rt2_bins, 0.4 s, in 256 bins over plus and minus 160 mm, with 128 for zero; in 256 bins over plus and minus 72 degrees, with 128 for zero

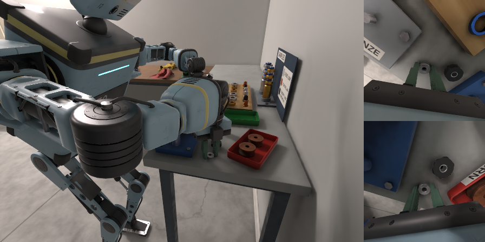R 509 -53 12, 0 0 -100, 82 57 0, 27. L 368 379 12, 0 0 -100, 50 -87 0, 26. Base. Camera 569 -535 374, -27 85 -45, 96 28 -4

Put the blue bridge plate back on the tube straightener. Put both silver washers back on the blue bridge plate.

0 112 131 167 128 128 149 217 132 105 169 128 128 151 217 128 128 128
